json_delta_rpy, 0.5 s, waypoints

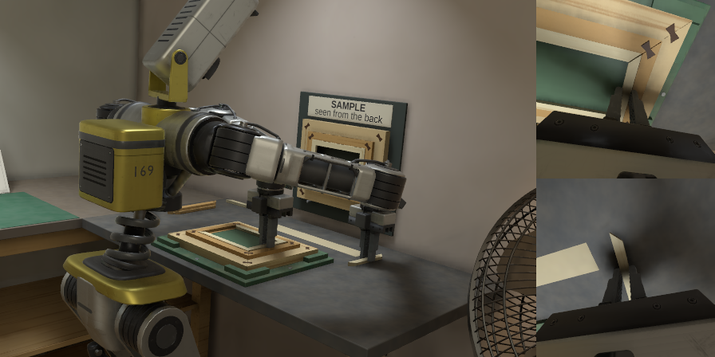R 513 -220 879, -1 0 -100, -4 -100 0, 14. L 286 -86 916, 1 0 -100, 1 -100 0, 14. Base. Camera -720 -1091 1339, 69 70 -19, 72 -69 7

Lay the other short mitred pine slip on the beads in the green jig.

{"right": {"position": {"x": 0.0, "y": 0.3, "z": 0.4}, "rotation": {"roll": 0.0, "pitch": -0.1, "yaw": 0.1}, "grip": 0.00}, "left": {"position": {"x": -0.3, "y": 0.2, "z": 0.0}, "rotation": {"roll": 0.1, "pitch": 0.1, "yaw": 0.0}, "grip": 0.26}, "base": {"forward": -0.1, "left": 0.0, "turn_left": 0.0}}
